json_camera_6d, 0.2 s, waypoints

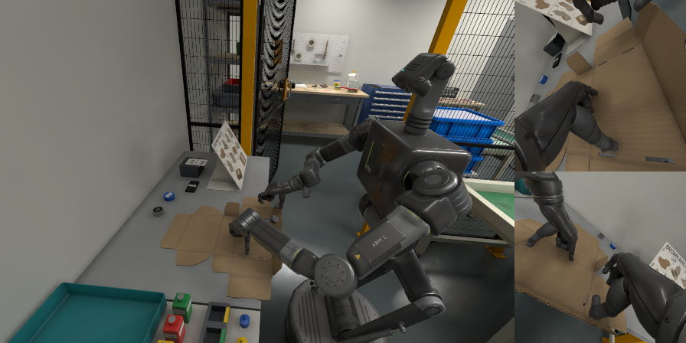R 48 152 1010, -35 81 47, -93 -33 -13, 31, tips 16 16 109, 15 79 110, 6 44 74, -10 40 66, -22 39 60. L -57 282 937, -6 87 49, 29 48 -83, 73, tips 15 13 122, 15 -107 123, 6 -43 75, -10 -41 66, -22 -39 60. Base. Camera 1523, 5 -87 -49
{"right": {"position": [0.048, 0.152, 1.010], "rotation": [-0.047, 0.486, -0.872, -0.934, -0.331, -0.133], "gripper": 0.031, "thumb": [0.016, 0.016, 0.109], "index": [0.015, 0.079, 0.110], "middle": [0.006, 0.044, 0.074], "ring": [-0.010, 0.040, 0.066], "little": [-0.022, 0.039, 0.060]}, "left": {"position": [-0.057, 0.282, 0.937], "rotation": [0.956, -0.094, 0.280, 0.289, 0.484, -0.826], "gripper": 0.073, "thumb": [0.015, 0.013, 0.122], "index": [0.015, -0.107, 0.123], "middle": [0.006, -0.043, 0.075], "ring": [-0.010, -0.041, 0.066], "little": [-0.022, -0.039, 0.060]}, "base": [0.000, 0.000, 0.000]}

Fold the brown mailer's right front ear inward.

{"right": {"position": [0.065, 0.116, 1.024], "rotation": [0.088, 0.486, -0.869, -0.886, -0.360, -0.291], "gripper": 0.049, "thumb": [0.016, 0.001, 0.124], "index": [0.015, 0.093, 0.126], "middle": [0.006, 0.043, 0.074], "ring": [-0.010, 0.040, 0.066], "little": [-0.021, 0.039, 0.060]}, "left": {"position": [-0.053, 0.294, 0.942], "rotation": [0.958, -0.095, 0.269, 0.281, 0.483, -0.829], "gripper": 0.058, "thumb": [0.013, 0.007, 0.123], "index": [0.019, -0.111, 0.121], "middle": [0.006, -0.043, 0.074], "ring": [-0.010, -0.041, 0.066], "little": [-0.021, -0.038, 0.060]}, "base": [0.000, 0.001, 0.001]}
